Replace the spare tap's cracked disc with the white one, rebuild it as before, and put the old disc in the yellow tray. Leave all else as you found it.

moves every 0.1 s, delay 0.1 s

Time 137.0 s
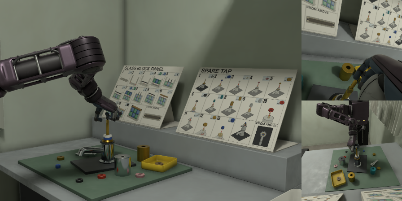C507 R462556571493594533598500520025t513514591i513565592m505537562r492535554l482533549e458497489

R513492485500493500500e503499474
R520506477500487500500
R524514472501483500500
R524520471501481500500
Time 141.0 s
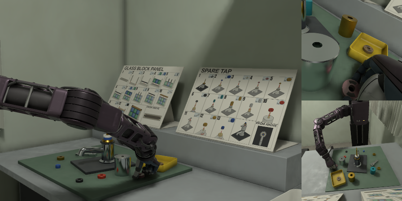C507 R493598536470594516548500588017t514518590i515558591m505537560r492534554l482533548e460530460

Rt500503499i500496499r500500498
Rt500502499m500500497r500500498l500500498
hold
Rr499501499
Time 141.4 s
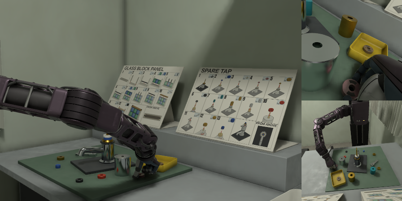C507 R493598536470594516548500588017t514519590i514558592m505537557r492534551l483533546e460530460

Rl500501499
R499497500
R498490500
R498479501e501487496
R495466504e501479494
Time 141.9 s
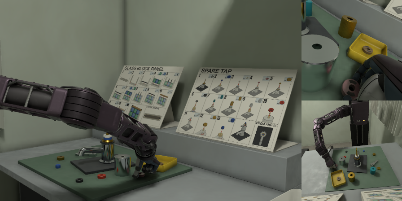C507 R493597536470594516548500588017t514519590i514558592m505537556r491534550l482534545e460529460

R492456508e500473493
R488450512
R484450516t499503499i501494498r500501499
R480452521m500501499l500500499
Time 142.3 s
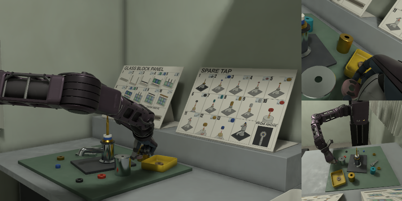C507 R490580539470594516548500588017t514519590i514558592m505537556r491534550l482534545e460519457

R477455525t499504499i501493498m500501498r500501498
R474459529t500505498l500501498
R472463531t500506498i501492497m500500498r500501498e500476516
R470466533
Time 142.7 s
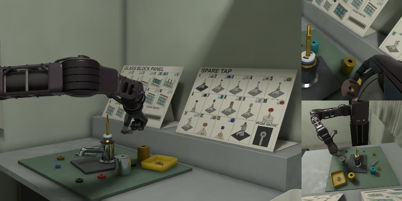C507 R481561549470594516548500588017t514519591i514558592m505538554r491536548l482535544e460510460

R468469535t500504498i501493497
R468476535i501493498
R468483534t500503499i501494498e498482528
R475492527t500501499i501496498m500500501r500500501l500499501e497485523
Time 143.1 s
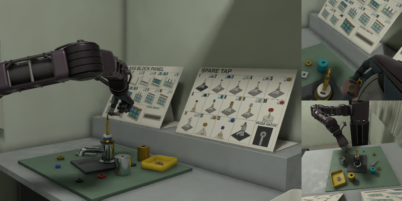C507 R468549563470594516548500588017t514519591i514558592m505537553r492536547l482535543e460500470

R484502517t499501499m500500502r500499501e499495515
R492507508r500499502l501499502
Rm500500502
R498501500
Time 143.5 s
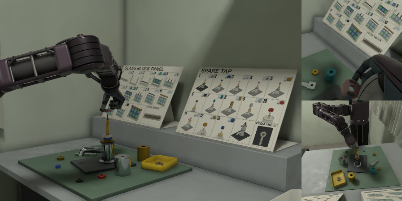C507 R461548571470594516548500588017t514519590i514558591m505537555r492535548l482534544e459497477

hold
hold
R499501500
R499504500
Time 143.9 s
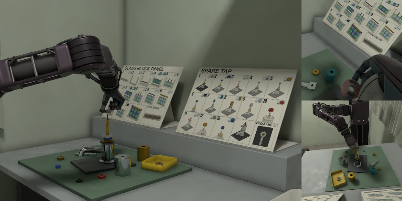C507 R461549571470594516548500588017t514519590i514558591m505537556r492535549l482534545e459497477

R498509500
R498512500
R499515501
R499516501
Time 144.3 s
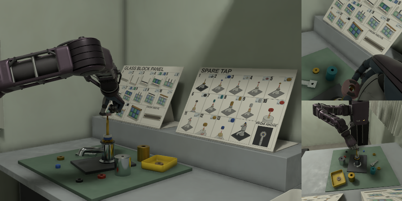C507 R461552571470594516548500588017t514519590i514558591m505537556r492535549l482534545e459499478

R499516500
R498516500
R498517500
R499516500e501505503
